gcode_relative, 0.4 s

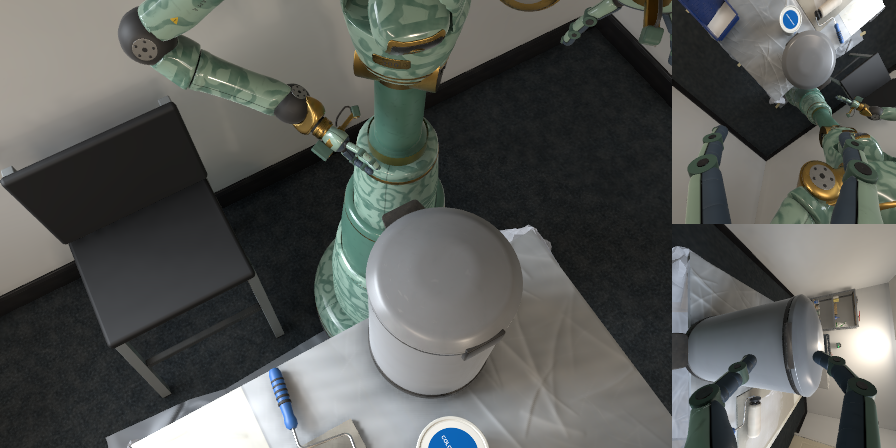R 169 -6 385, 28 89 -37, 29 29 91, 44, tips 0 -27 96, 0 28 97. L 240 264 852, 0 0 -100, 0 -100 0, 83, tips 0 50 96, 0 -49 97. Camera 720 153 1368, -40 -17 -90, -29 96 -5

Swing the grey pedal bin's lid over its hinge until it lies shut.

T1 G91 G1 X-0.3 Y-0.1 Z7.4 A-0.2 B0.2 C0.2 S44.4
T1 M100 (thumb) 0.0 -1.0 0.2
T2 G91 G1 X1.3 Y1.2 Z-0.4
